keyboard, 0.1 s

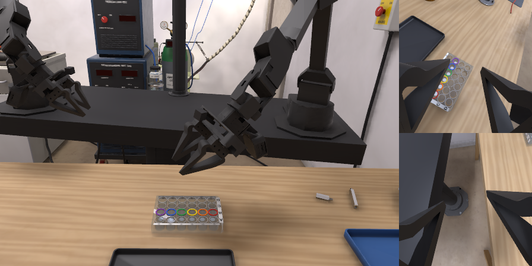R -290 241 683, 63 77 6, 17 -6 -98, 66. L -23 259 454, -68 69 -23, -33 -1 95, 50. Camera 364, 1 40 92, 100 -3 0

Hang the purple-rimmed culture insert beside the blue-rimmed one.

L> d4 r4 w5 j1
